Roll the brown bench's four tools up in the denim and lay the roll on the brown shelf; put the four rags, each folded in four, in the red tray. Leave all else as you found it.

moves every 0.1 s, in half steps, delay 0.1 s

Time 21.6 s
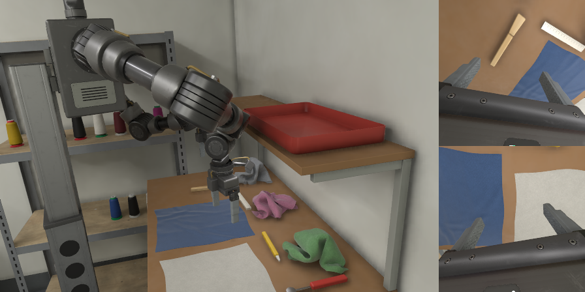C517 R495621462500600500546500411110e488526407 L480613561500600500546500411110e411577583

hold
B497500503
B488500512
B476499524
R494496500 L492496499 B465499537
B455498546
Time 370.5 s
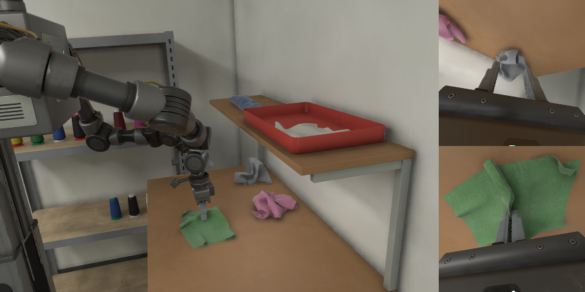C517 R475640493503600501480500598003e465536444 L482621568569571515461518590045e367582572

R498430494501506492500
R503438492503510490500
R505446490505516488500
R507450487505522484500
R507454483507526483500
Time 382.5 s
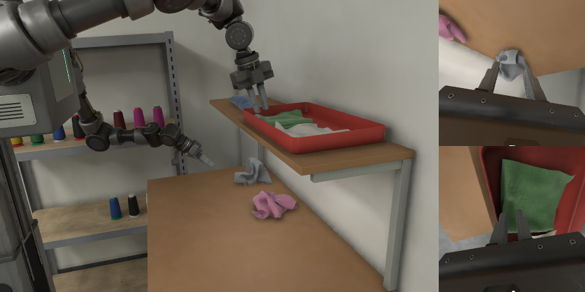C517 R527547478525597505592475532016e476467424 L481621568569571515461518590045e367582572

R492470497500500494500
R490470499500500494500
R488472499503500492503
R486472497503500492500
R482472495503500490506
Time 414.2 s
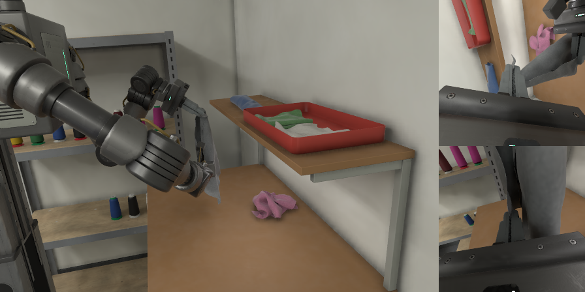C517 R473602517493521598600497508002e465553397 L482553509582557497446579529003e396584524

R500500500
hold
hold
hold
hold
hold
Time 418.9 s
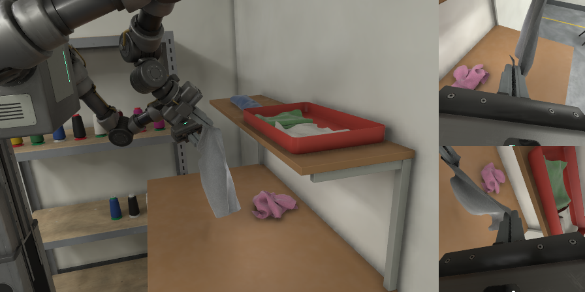C517 R489553470565568533573432497002e476463417 L480582506554548431417519448004e391577570

hold
hold
hold
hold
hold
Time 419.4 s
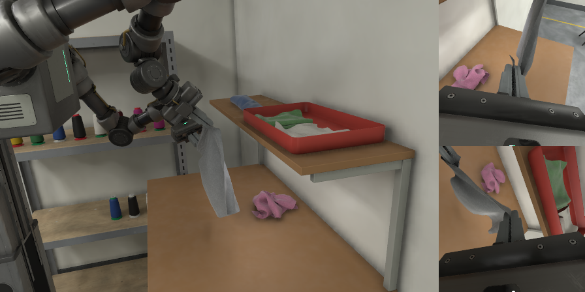C517 R489553470565568533573432497002e476463417 L480582506554548431417519448004e391577570

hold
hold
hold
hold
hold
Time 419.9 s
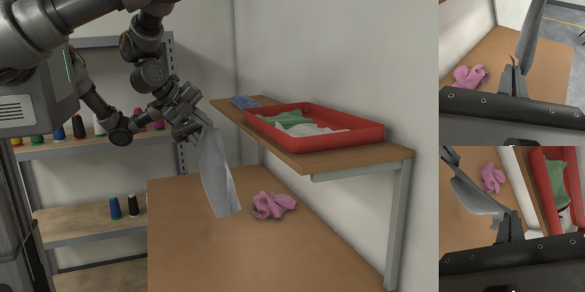C517 R489553470565568533573432497002e476463417 L480582506554548431417519448004e391577570

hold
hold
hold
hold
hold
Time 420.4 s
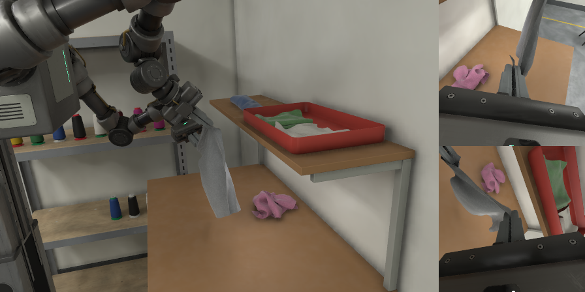C517 R489553470565568533573432497002e476463417 L480582506554548431417519448004e391577570

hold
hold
L501504490
L504504480504500500519
L504510478
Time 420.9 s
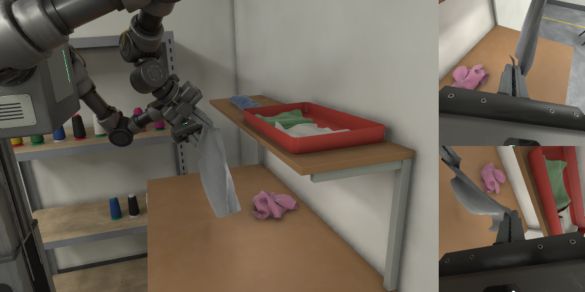C517 R489553470565568533573432497002e476463417 L480583504554548431416519449004e391578569

L503514484504502498525
L494510504498502498500
L482502525494502500504
L473504538490504499500
L473508538486504499504
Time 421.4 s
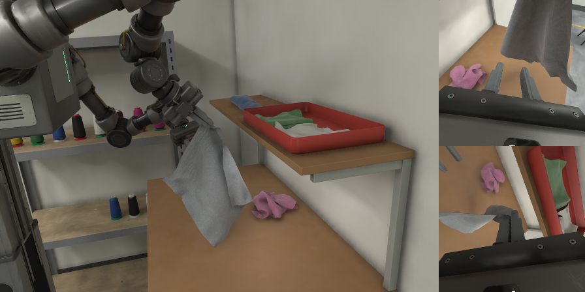C517 R489553469565568533573432497002e476463416 L478585505553547430416519449032e390578569

L474524528482504499500
R500500498 L481536519482506499503
L488542503482506499500
L495542490484506499500
L500544476486506499500
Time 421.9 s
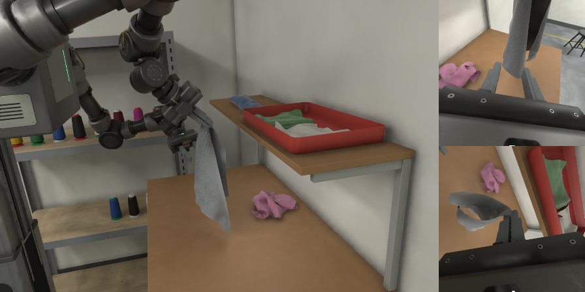C517 R489553469565568533573432497002e476463416 L473591511550537422414513451039e380580571

L502544470488506499504
L505540466488506499500
L507534466490504499500
L508526473494502500500
L506518480498502500500
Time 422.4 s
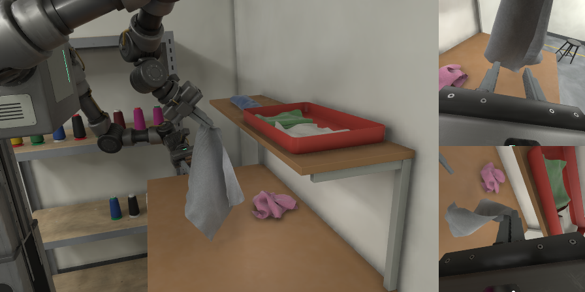C517 R489553469565568533573432497002e476463416 L474603502546526415411508454043e381583565

L503508490
L502502498
hold
L500500500
hold
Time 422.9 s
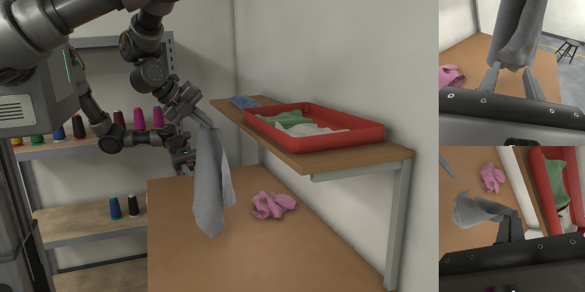C517 R489553469565568533573432497002e476463416 L475604501545526415411508455043e383583563

hold
hold
hold
hold
hold
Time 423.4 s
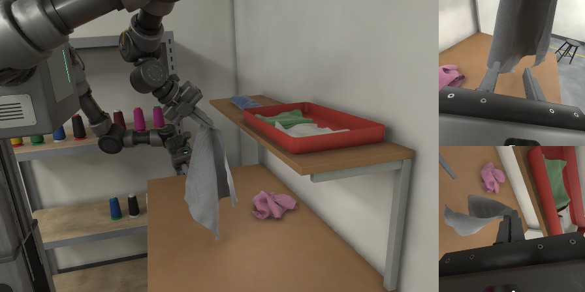C517 R489553469565568533573432497002e476463416 L475604501545526415411508455043e382583563

hold
hold
hold
hold
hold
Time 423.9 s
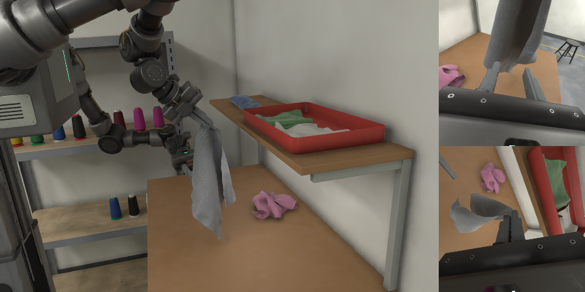C517 R489553469565568533573432497002e476463416 L475604501545526415411508455043e382583563

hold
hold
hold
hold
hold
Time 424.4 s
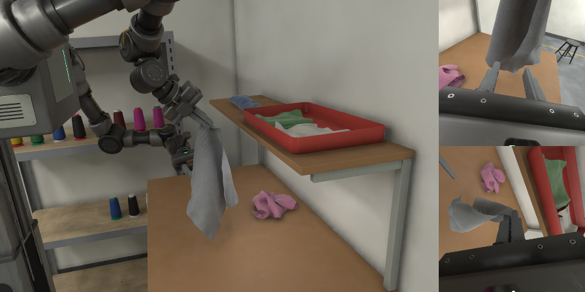C517 R489553469565568533573432497002e476463416 L475604501545526415411508455043e382583563

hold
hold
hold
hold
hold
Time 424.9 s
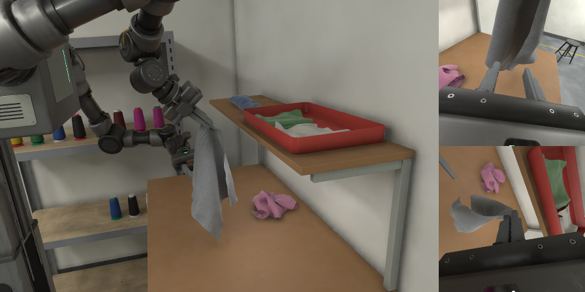C517 R489553469565568533573432497002e476463416 L475604501545526415411508455043e382583563

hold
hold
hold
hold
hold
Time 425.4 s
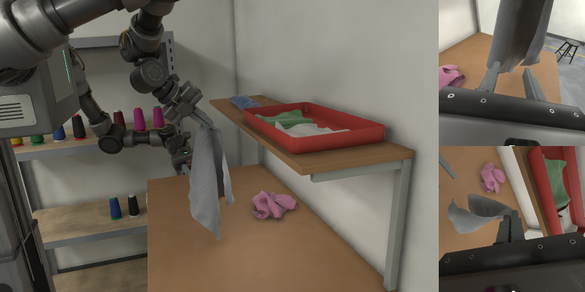C517 R489553469565568533573432497002e476463416 L475604501545526415411508455043e382583563

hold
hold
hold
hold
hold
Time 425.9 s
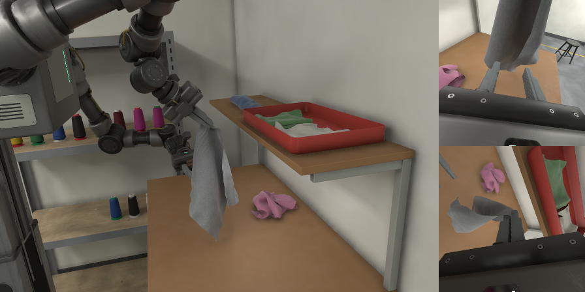C517 R489553469565568533573432497002e476463416 L475604501545526415411508455043e382583563

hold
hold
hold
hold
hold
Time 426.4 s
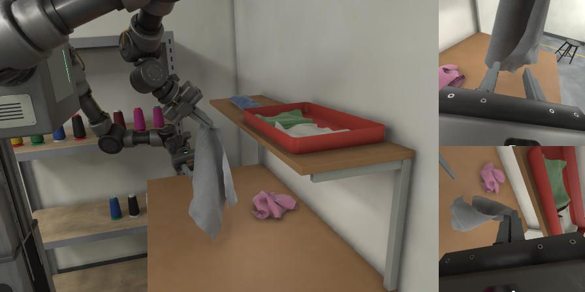C517 R489553469565568533573432497002e476463416 L475604501545526415411508455043e382583563

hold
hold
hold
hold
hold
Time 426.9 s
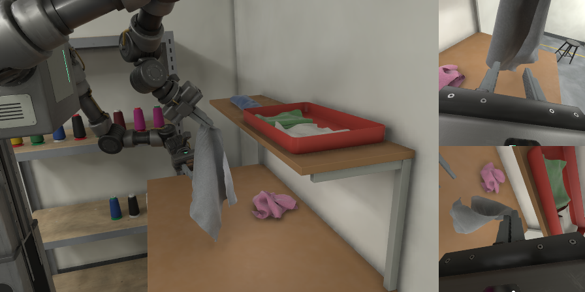C517 R489553469565568533573432497002e476463416 L475604501545526415411508455043e382583563

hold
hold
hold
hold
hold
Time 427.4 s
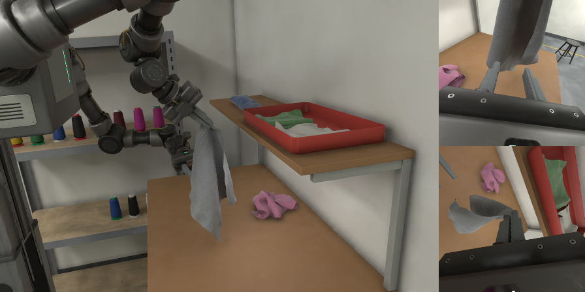C517 R489553469565568533573432497002e476463416 L475604501545526415411508455043e382583563

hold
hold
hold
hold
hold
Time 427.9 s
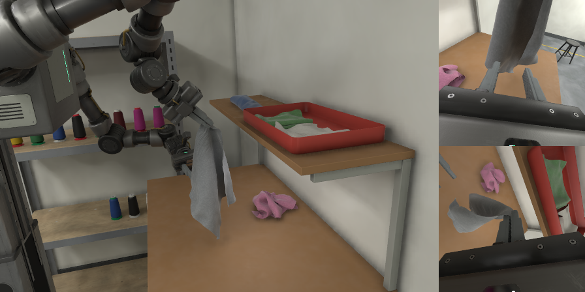C517 R489553469565568533573432497002e476463416 L475604501545526415411508455043e382583563

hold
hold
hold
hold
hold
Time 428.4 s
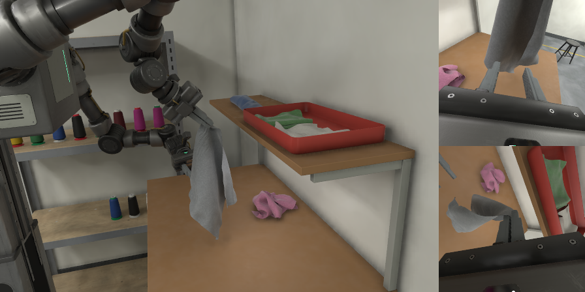C517 R489553469565568533573432497002e476463416 L475604501545526415411508455043e382583563

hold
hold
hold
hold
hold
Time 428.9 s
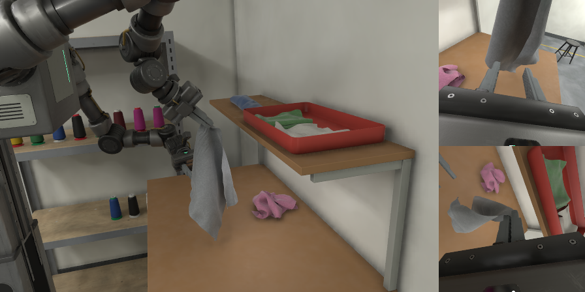C517 R489553469565568533573432497002e476463416 L475604501545526415411508455043e382583563

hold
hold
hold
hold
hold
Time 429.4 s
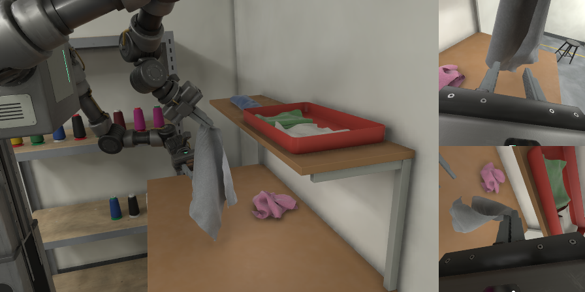C517 R489553469565568533573432497002e476463416 L475604501545526415411508455043e382583563

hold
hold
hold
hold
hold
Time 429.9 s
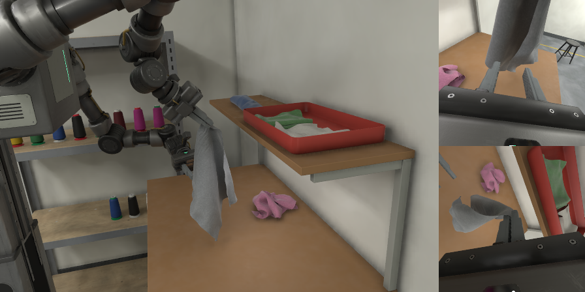C517 R489553469565568533573432497002e476463416 L475604501545526415411508455043e382583563

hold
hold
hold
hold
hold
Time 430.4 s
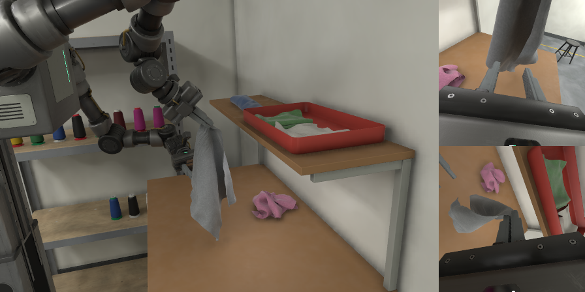C517 R489553469565568533573432497002e476463416 L475604501545526415411508455043e382583563

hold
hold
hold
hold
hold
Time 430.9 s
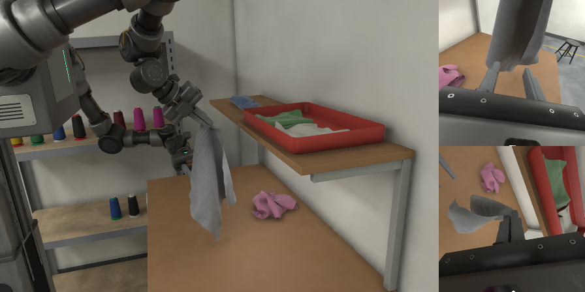C517 R489553469565568533573432497002e476463416 L475604501545526415411508455043e382583563

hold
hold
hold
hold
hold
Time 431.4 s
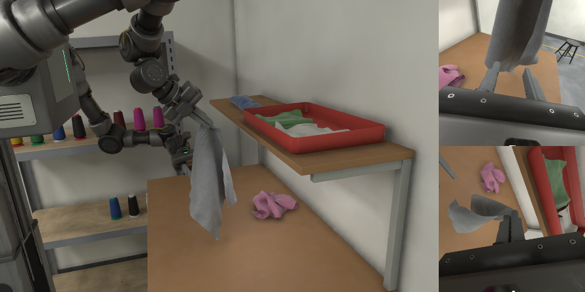C517 R489553469565568533573432497002e476463416 L475604501545526415411508455043e382583563

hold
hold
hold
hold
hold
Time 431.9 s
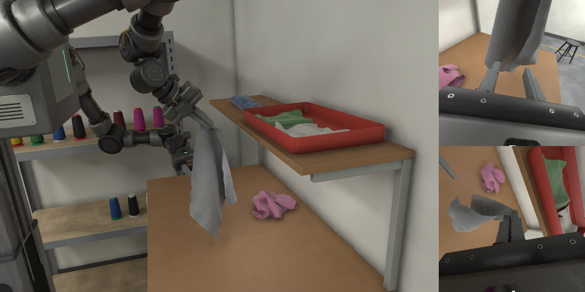C517 R489553469565568533573432497002e476463416 L475604501545526415411508455043e382583563

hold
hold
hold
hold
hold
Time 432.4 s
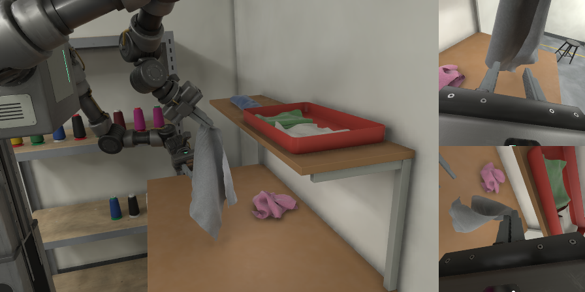C517 R489553469565568533573432497002e476463416 L475604501545526415411508455043e382583563

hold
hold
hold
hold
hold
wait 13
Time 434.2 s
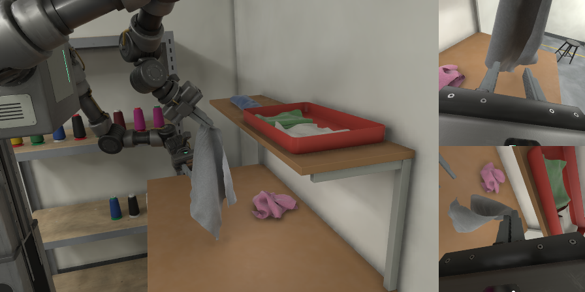C517 R489553469565568533573432497002e476463416 L475604501545526415411508455043e382583563

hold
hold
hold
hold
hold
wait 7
